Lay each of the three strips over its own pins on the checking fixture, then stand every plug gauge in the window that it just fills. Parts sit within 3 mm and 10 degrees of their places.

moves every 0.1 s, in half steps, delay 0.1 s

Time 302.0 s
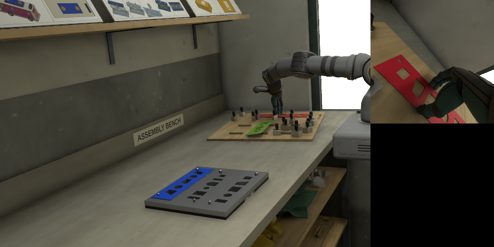C512 R597604734501600501543499590045t512511605i518568605m503570605e603543634

R499438499500498500500
R499406493500494500500
R492398474501480501500
R484416443500458500500
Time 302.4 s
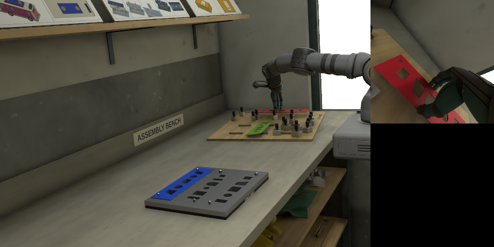C512 R596598734501600501543499590045t512511605i518567605m503570605e603538632

R475450413500438500500
R471478395499426499500
R471496389499422499500
R469502388499422499500
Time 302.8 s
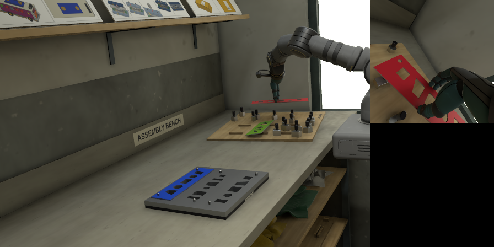C512 R593585723500600502515498599045t512511605i518567605m503570605e601520620

R469504388499422499500e588386468
R468502389499420499500e605400485
R468500392499420499500e610418499
R465498398500420500500e609436506
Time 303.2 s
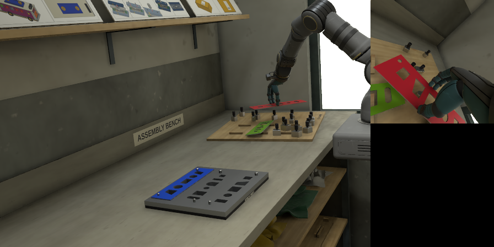C512 R588586705500600501471499596045t512511605i518567605m503570605e613500614

R462496403500420500500
R459496409500420500500
R456498412499420501500
R455500416499420501500
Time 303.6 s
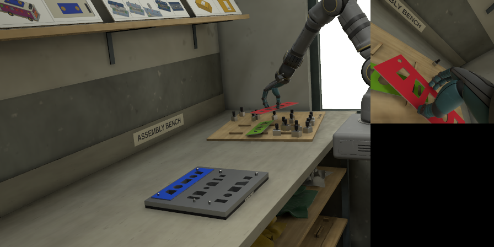C512 R582586688500600502432499574045t512511605i518567605m503570605e629491615

R455500416499420501500
R455500413497420500500
R456500409497420500500
R458502404497420500500
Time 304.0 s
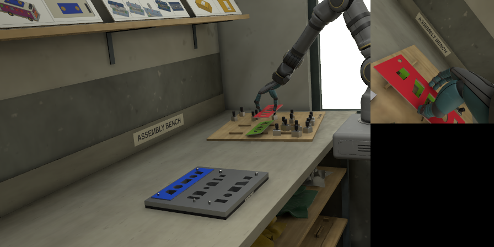C512 R575586674499600502407499537045t512511605i518567605m503570605e633490615

R461502399497420500500
R464502393497420500500
R467502388497422500500
R471502383497422500500
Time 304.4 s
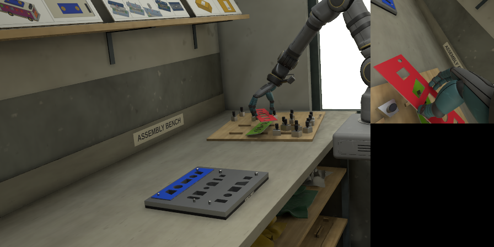C512 R568586657499600501400499492045t512511605i518567605m503570605e633490615

R472500379497422500500
R477500375497420500500
R481500374497420500500
R485500372499420499500
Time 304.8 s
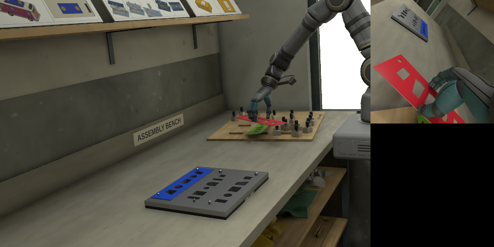C512 R564586640499600500411499455045t512511605i518567605m503570605e631490613

R487500374499422499500
R487500377499422499500
R484500379497422500500
R481500385499420501500e455516485
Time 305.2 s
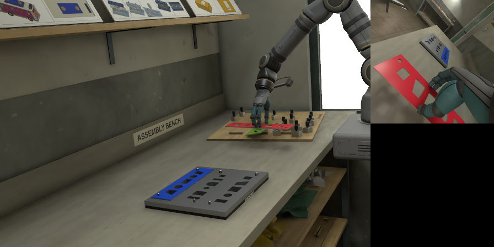C512 R561587617500600500444500417045t512511605i518567605m503570605e627491611

R477500386499420501500
R474500389500422500500
R472502391499422499500
R471502392500422500500
